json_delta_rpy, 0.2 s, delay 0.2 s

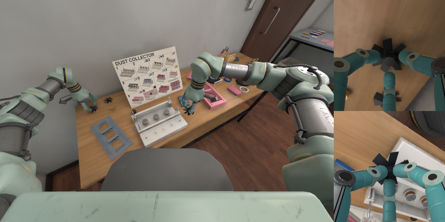R 479 -121 130, -3 6 -100, -49 87 7, 11, tips 0 -12 145, 13 7 146, -12 7 146. L 574 503 32, 0 0 -100, 19 98 0, 31, tips 0 24 147, 20 -12 147, -21 -12 147. Base. Head 0 52. Camera 102 2 592, 61 0 -79, 0 -100 0

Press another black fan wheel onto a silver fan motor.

{"right": {"grip": 0.00}, "left": {"position": {"x": -0.7, "y": 0.1, "z": -0.8}, "grip": 0.09, "thumb": {"thumb_x": 0.0, "thumb_y": -1.9, "thumb_z": 0.0}, "index": {"index_x": -1.4, "index_y": 1.0, "index_z": -0.2}, "middle": {"middle_x": -1.4, "middle_y": -0.4, "middle_z": -0.3}}}
